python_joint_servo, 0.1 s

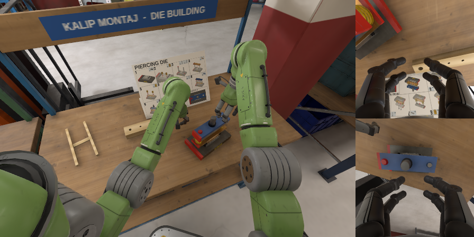R joints -15 22 78 19 105 165 153, 576 -67 224, 1 0 -100, 83 -55 0, 38, tips 18 -27 146, 18 27 146, -18 27 146, -18 -27 146. L joints -10 -13 85 43 35 -124 -20, 572 151 126, 28 10 -96, -32 95 0, 37, tips 18 26 147, 18 -27 146, -18 -26 147, -18 26 146. Torso joints 724. Base. Camera 109 21 707, 62 16 -76, 25 -97 0
right.servo_j([-0.256, 0.391, 1.360, 0.324, 1.829, 2.882, 2.667])
right.gripper.move(0.038)
right.move_thumb(0.018, -0.027, 0.146)
right.move_index(0.018, 0.027, 0.146)
right.move_middle(-0.018, 0.027, 0.146)
right.move_ring(-0.018, -0.027, 0.146)
left.servo_j([-0.171, -0.226, 1.491, 0.745, 0.611, -2.168, -0.358])
left.gripper.move(0.037)
left.move_thumb(0.018, 0.026, 0.147)
left.move_index(0.018, -0.027, 0.146)
left.move_middle(-0.018, -0.026, 0.147)
left.move_ring(-0.018, 0.026, 0.146)
torso.move(0.724)
base.move(0.000, 0.000, 0.000)

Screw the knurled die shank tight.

right.servo_j([-0.169, 0.308, 1.436, 0.324, 1.833, 2.875, 2.587])
right.move_index(0.018, 0.027, 0.147)
left.move_thumb(0.018, 0.027, 0.147)
left.move_ring(-0.018, 0.026, 0.147)
